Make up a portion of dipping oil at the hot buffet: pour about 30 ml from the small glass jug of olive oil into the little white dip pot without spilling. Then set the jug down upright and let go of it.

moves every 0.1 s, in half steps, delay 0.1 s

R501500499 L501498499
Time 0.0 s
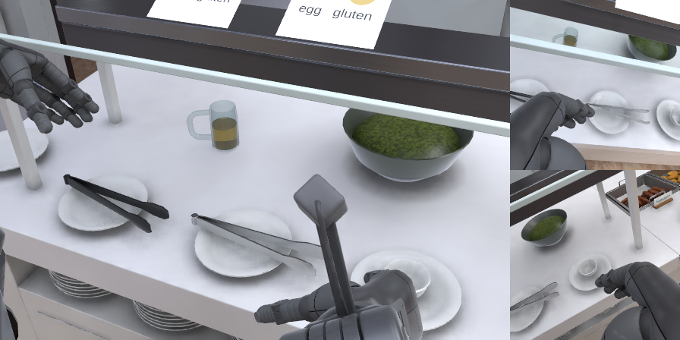C536 R511603344456563564589518542096t515488623i521606624m504606625r487607622l472604602e525624248 L438591413564567462483464408096t515512623i521394624m504394625r487393622l472396602e348604425

L510506499501504501500
L518520499503512503500
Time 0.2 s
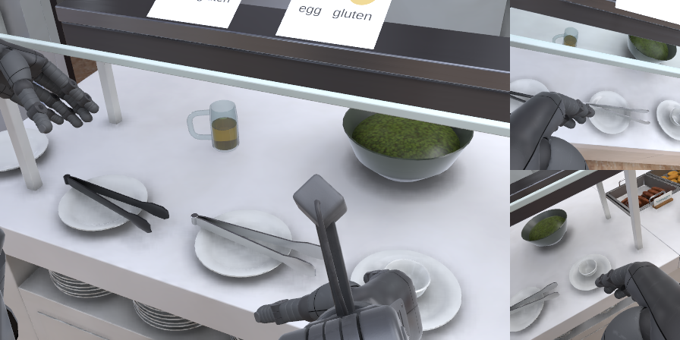C536 R511603344456563564589518542096t515488623i521606624m504606625r487607622l472604602e525624248 L438591413564567462483464408096t515512623i521394624m504394625r487393622l472396602e348604425

L531536501505520506500
L541548506508526506500
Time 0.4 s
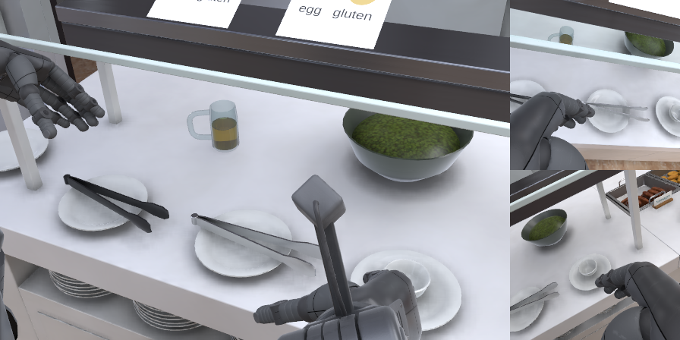C536 R511603344456563564589518542096t515488623i521606624m504606625r487607622l472604602e525624248 L440594413561568459479465409096t515512623i521394624m504394625r487393622l472396602e349605427

L549562509510530507500
L552574512512534508500
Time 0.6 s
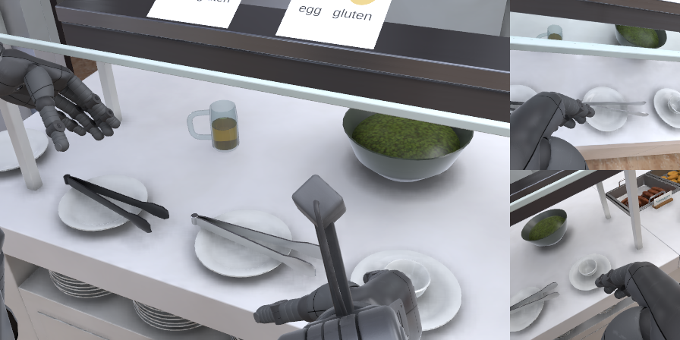C536 R511603344456563564589518542096t515488623i521606624m504606625r487607622l472604602e525624248 L444599414556570456471467410096t515512623i521394624m504394625r487393622l472396602e352608430

L552582518514534509500
R503498497 L551590523515532508500
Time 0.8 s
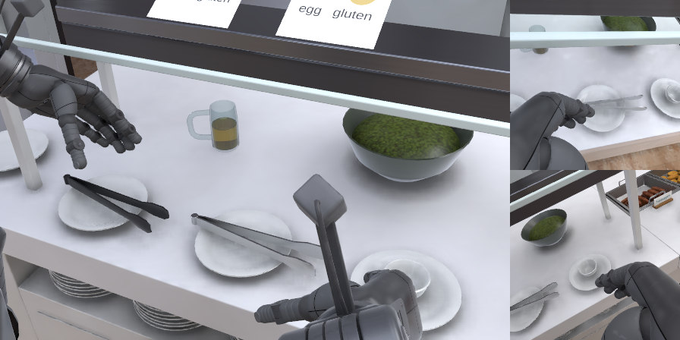C536 R511603345456563564589518542096t515488623i521606624m504606625r487607622l472604602e525624248 L448607415548574452461470413096t515512623i521394624m504394625r487393622l472396602e356612434

L550592530517528506500
L547592536518522502500
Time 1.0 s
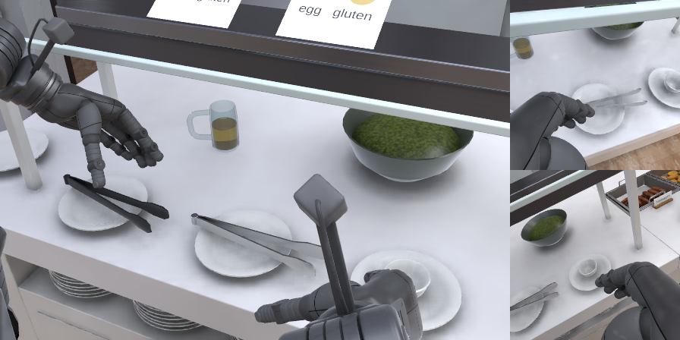C536 R512603344456563564589518542096t515488623i521606624m504606625r487607622l472604602e525624248 L453617418541577451452473417096t515512623i521394624m504394625r487393622l472396602e357615436

L544590544520516501500
L540588553520510498500
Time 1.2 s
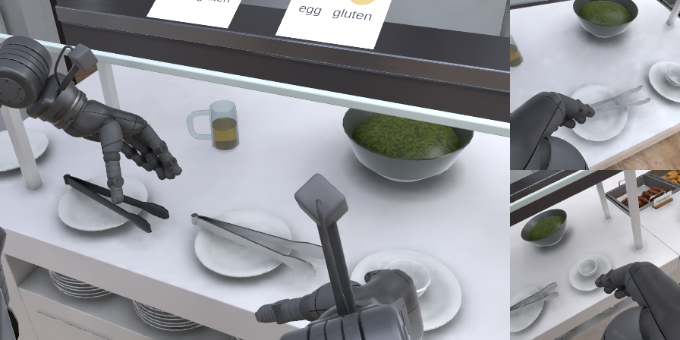C536 R512603344456563564589518542096t515488623i521606624m504606625r487607622l472604602e525624248 L458626422536580453446477419096t515512623i521394624m504394625r487393622l472396602e356615435

L536582559520502495500
L531580566520496492500
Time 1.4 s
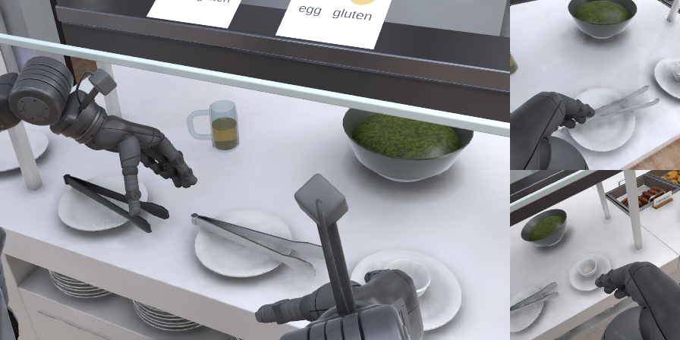C536 R512603344456563564589518542096t515488623i521606624m504606625r487607622l472604602e525624248 L462635427535583457443483420096t515512623i521394624m504394625r487393622l472396602e355615434

L524572573520488489500
L519566583520482487500e493498493
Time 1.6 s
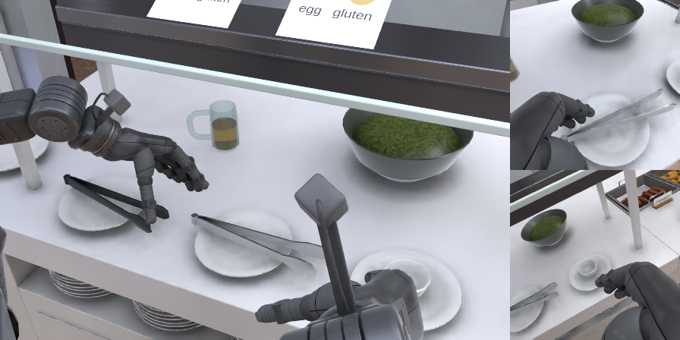C536 R512603344456563564589518542096t515488623i521606624m504606625r487607622l472604602e525624248 L465643434538585463443489418096t515512623i521394624m504394625r487393622l472396602e354614434

L512558592519476485500e492502494
L505546596519472482500e492506494
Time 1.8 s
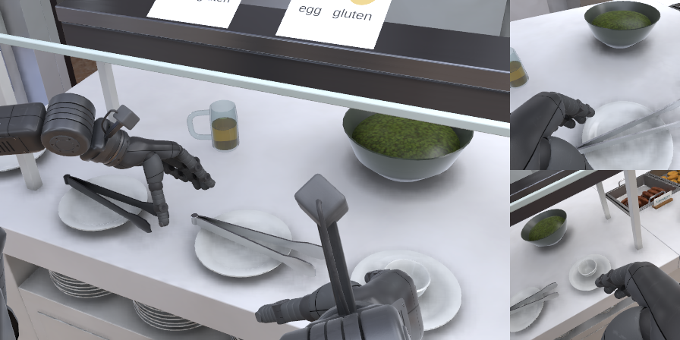C536 R512603344456563564589518542096t515488623i521606624m504606625r487607622l472604602e525624248 L467650443544585471448497415096t515512623i521394624m504394625r487393622l472396602e354614433

L496534599518468481500e492508494
L490524602516466479500e493516495
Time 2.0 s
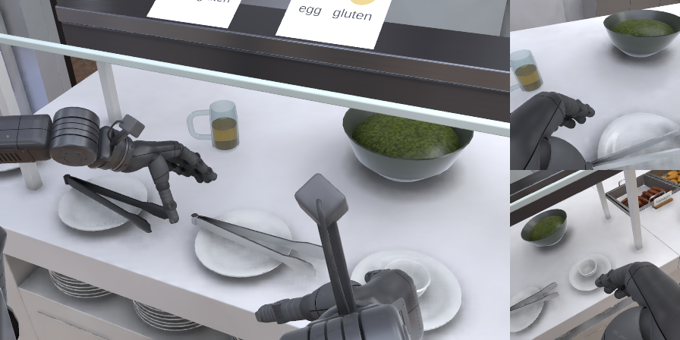C536 R512603345456563564589518542096t515488623i521606624m504606625r487607622l472604602e525624248 L467655452551584480456505410096t515512623i521394624m504394625r487393622l472396602e353614433

L483516605514466479500e493522495
L477508605511466479500e493528495
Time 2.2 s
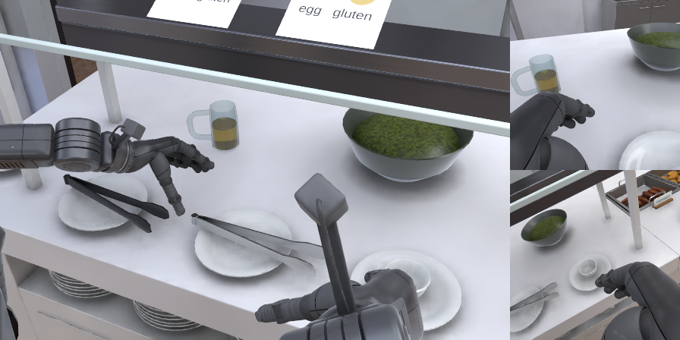C536 R512603344456563564589518542096t515488623i521606624m504606625r487607622l472604602e525624248 L467657463559581490467513406096t515512623i521394624m504394625r487393622l472396602e353616432

L476502604508466479500
L473496604507468478500
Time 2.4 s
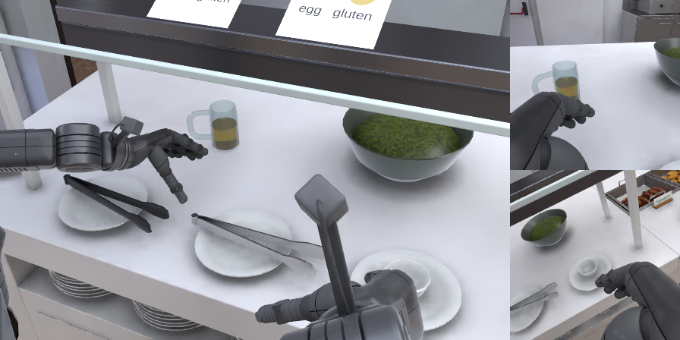C536 R512603344456563564589518542096t515488623i521606624m504606625r487607622l472604602e525624248 L464658474565576500479518404096t515512623i521394624m504394625r487393622l472396602e352618432

L475492605504470478500
L475488605501472477500
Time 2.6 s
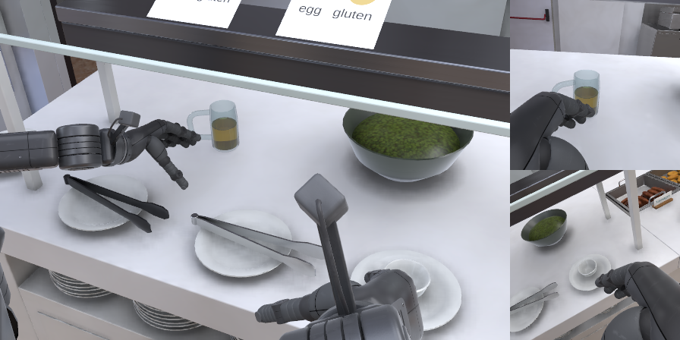C536 R512603344456563564589518542096t515488623i521606624m504606625r487607622l472604602e525624248 L462657485570571508490521403096t515512623i521394624m504394625r487393622l472396602e352621432

L482484607497476479500
L484482607495478477500
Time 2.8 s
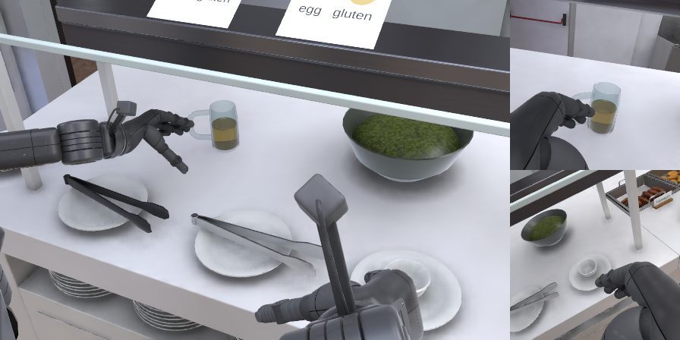C536 R512603344456563564589518542096t515488623i521606624m504606625r487607622l472604602e525624248 L460656496574565515501521402096t515512623i521394624m504394625r487393622l472396602e352623432

L492478603494482479500
L498478592491486481500
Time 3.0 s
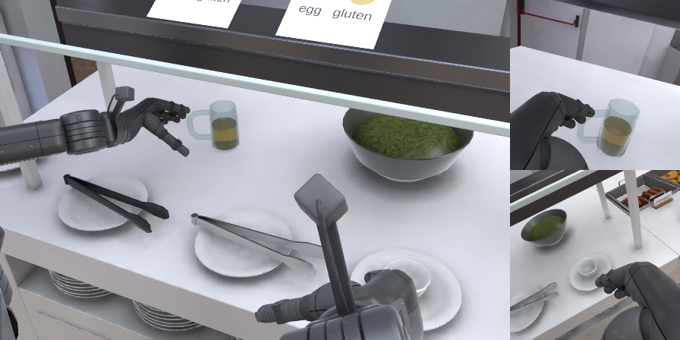C536 R512603344456563564589518542096t515488623i521606624m504606625r487607622l472604602e525624248 L459655504577561517507519402096t515512623i521394624m504394625r487393622l472396602e355624434

L504480578492492486500
L507482561493496487500
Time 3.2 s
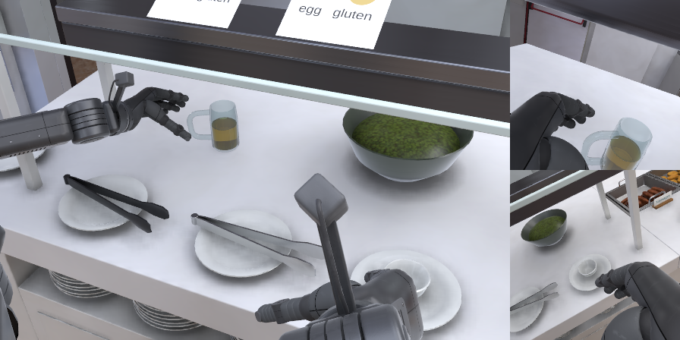C536 R512603345456563564589518542096t515488623i521606624m504606625r487607622l472604602e525624248 L459652516581555519514514402096t515512623i521394624m504394625r487393622l472396602e358624437

L506486538495498491500
hold
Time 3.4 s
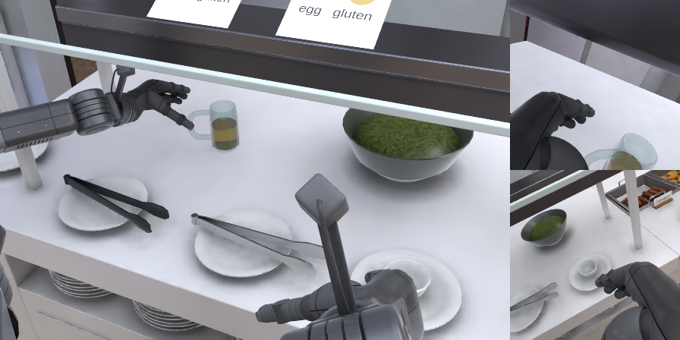C536 R512603345456563564589518542096t515488623i521606624m504606625r487607622l472604602e525624248 L459651522583552519515511402096t515512623i521394624m504394625r487393622l472396602e361623440

hold
hold
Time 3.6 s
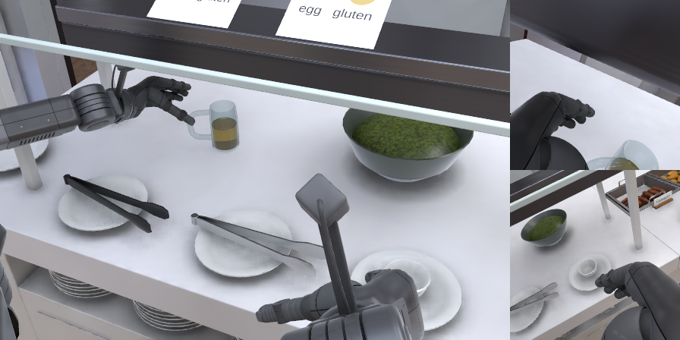C536 R512603345456563564589518542096t515488623i521606624m504606625r487607622l472604602e525624248 L459650523583552519516510402096t515512623i521394624m504394625r487393622l472396602e363623440

hold
L501498499
Lm500501500r500501500
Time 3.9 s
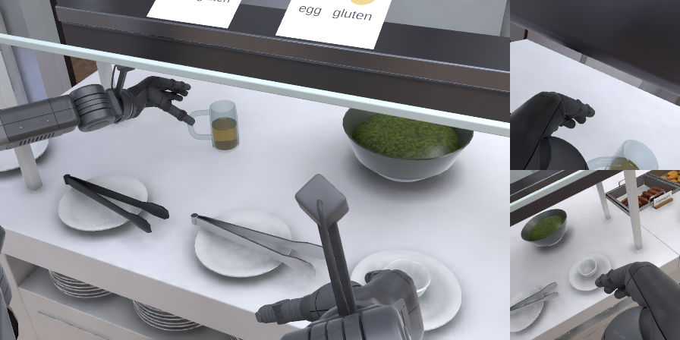C536 R512603344456563564589518542096t515488623i521606624m504606625r487607622l472604602e525624248 L459650523583552519516510402096t515512623i521394624m504394625r487393622l472396602e362623440

L511506500t500498501i500501500r500503500l500502501
L527518502499502501500t500491502i500505501m500503500r500505500l500503502
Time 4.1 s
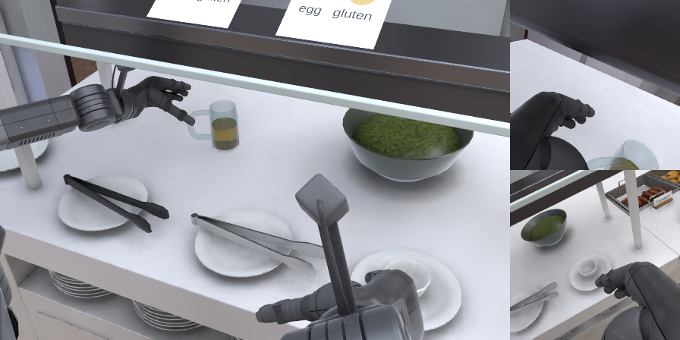C536 R512603344456563564589518542096t515488623i521606624m504606625r487607622l472604602e525624248 L460650523583552519516510402096t515512623i521394624m504394625r487394622l472396602e363623441

L546530506499506501500t500496501i500504501m500504500
L556538511497506503500t500494501i500506501r500504500l500503502
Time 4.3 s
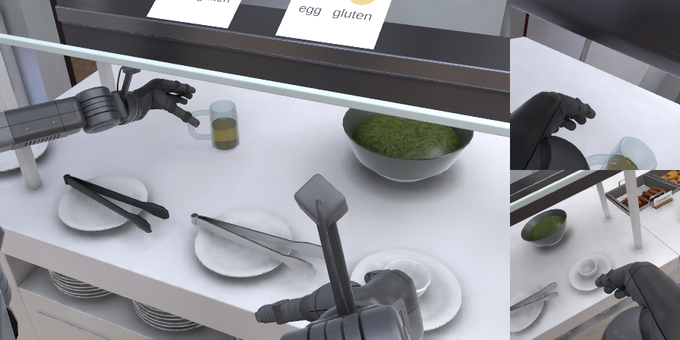C536 R512603344456563564589518542096t515488623i521606624m504606625r487607622l472604602e525624248 L463653524583552518515510402096t515507624i521398625m504396625r488397622l472398604e364623442

L558538509t500499500i500503500m500502500l500501500
L553532508499502501500i500502500r500504500l500504502
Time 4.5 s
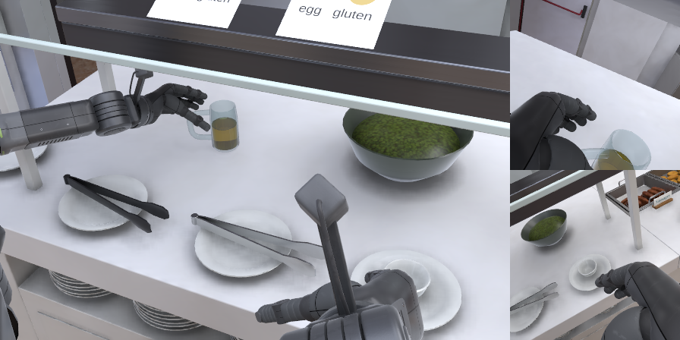C536 R512603344456563564589518542096t515488623i521606624m504606625r487607622l472604602e525624248 L467656525583553516513509401092t515506624i521400625m504398625r488399622l472399604e369623444

L544522503t500494502i500503501m500503500
L533516500t500498500i500502500m500505500l500499500
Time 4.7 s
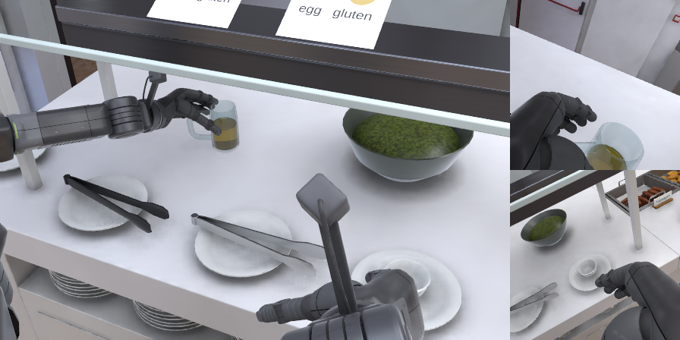C536 R512603345456563564589518542096t515488623i521606624m504606625r487607622l472604602e525624248 L474660526583553515512508401090t515505625i521402625m504399625r488402622l472401605e374624447

L518508499t500500499l501501500
hold
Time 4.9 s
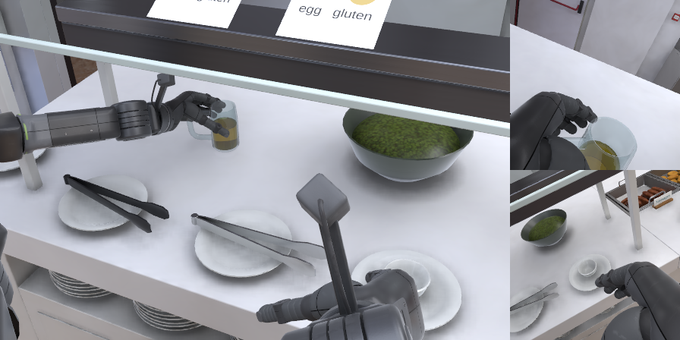C536 R512603345456563564589518542096t515488623i521606624m504606625r487607622l472604602e525624248 L477662526583554514512508401083t515501626i521404626m504402625r488403622l472401605e377624448

Lt500499500i500502500m500502500
Lt499500500i500501500m500501500r500501500l499501500
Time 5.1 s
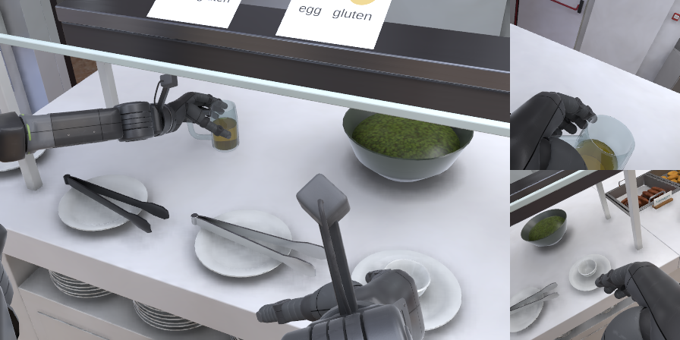C536 R512603344456563564589518542096t515488623i521606624m504606625r487607622l472604602e525624248 L477662526583554515512508401084t515503624i521404625m504403625r488403622l473406607e378624449

Lt500496500i500505500m500505500r500505500l499506502
Lm500505500r500505500l499506501
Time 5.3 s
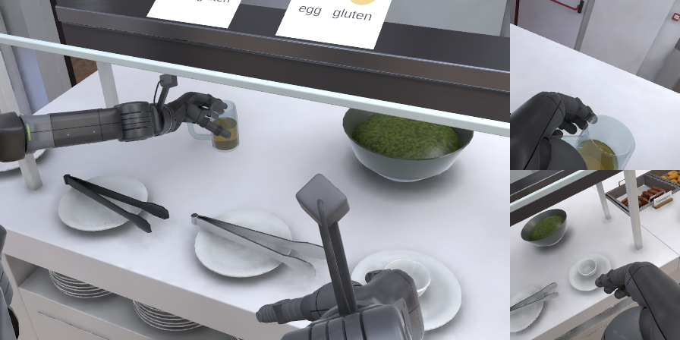C536 R512603344456563564589518542096t515488623i521606624m504606625r487607622l472604602e525624248 L477662526583554515512508401082t515502625i521406626m504404625r488403622l473408608e378624449

Lt500497500i500504500m500505500r500505500l499504500
Lt500496500i500505500m500505500r500505500l499500499
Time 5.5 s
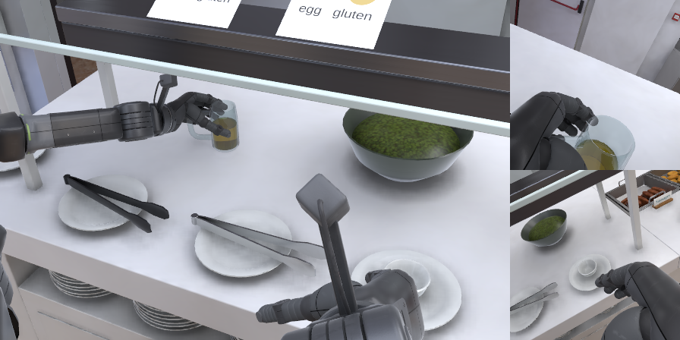C536 R512603344456563564589519542096t515488623i521606624m504606625r487607622l472604602e525624248 L477662526583554515512508401075t515499625i521409625m504408625r488407621l473415610e378624449

Lm500505500r500505500l499498499
Lt500497500i500505500m500505500r500505500l499497498
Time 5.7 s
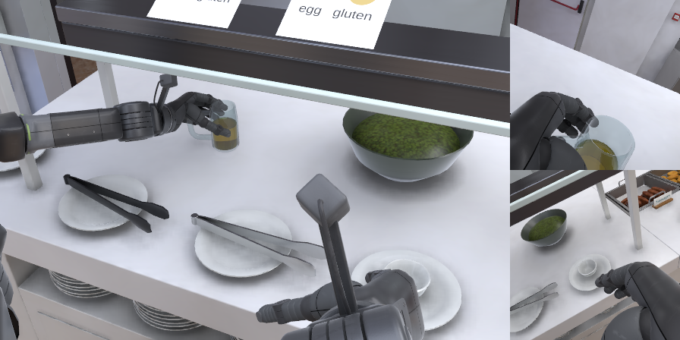C536 R512603344456563564589519542096t515488623i521606624m504606625r487607622l472604602e525624248 L477662526583554515512508401070t515497625i521412625m504411625r488411621l473418611e378624449

Lt500497500i500505500m500505500r500505500l499496498
Lt500496500i500505500m500505500r500505500
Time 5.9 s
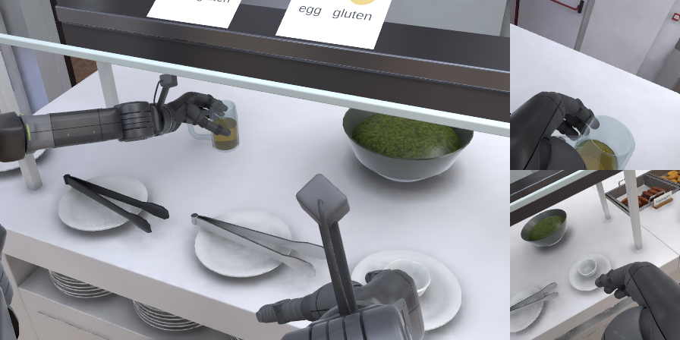C536 R512603344456563564589519542096t515488623i521606624m504606625r487607622l472604602e525624248 L477662526583554515512508401066t515496625i521415625m504415625r488414621l473418611e378624449

Li500505500m500505500r500505500l499492498
Lt500496500i500505500m500505500r500505500
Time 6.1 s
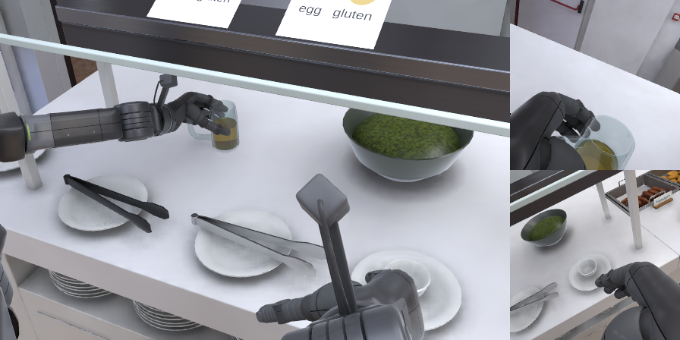C536 R512603344456563564589519542096t515488623i521606624m504606625r487607622l472604602e525624248 L477662526583554515512508401060t515493625i521418625m504418625r488417621l473417611e378624449

Lt500496500i500505500m500505500r500505500
Lt500496500i500505500m500505500r500505500
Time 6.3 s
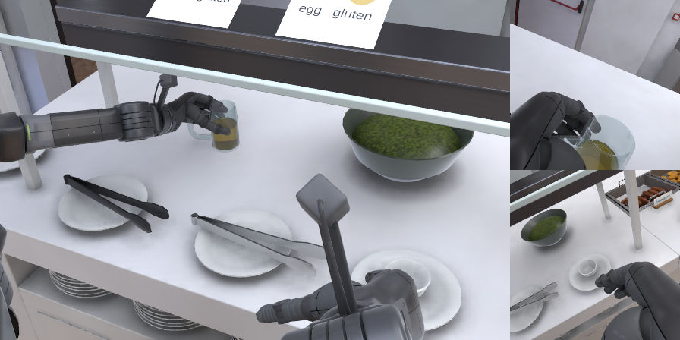C536 R512603344456563564589519542096t515488623i521606624m504606625r487607622l472604602e525624248 L477662526583554515512508401055t515491625i521421626m504421625r488420621l472411609e378624449

Lt500501500i500499500m500502500r500505500
Lt500493499i500503499r500505500
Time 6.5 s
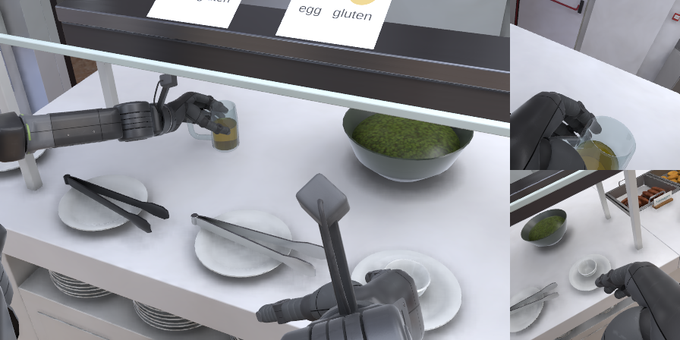C536 R512603345456563564589519542096t515488623i521606624m504606625r487607622l472604602e525624248 L477662526583554515512508401053t515490625i521422626m504423625r488423622l472410609e378624449

Lt500484498i500507499m500503499
Lt501478497i500511498m500505498l500501500
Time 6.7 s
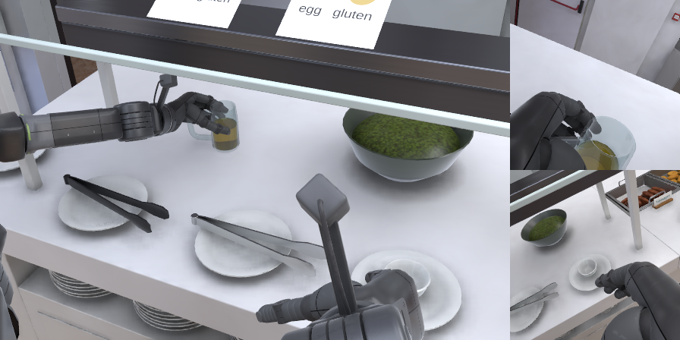C536 R512603344456563564589519542096t515488623i521606624m504606625r487607622l472604602e525624248 L477662526583554515512508401053t515490625i521422625m504423625r488426622l472410609e378624449

Lt501480498r500503499
Lt501479497i500512498m500507498
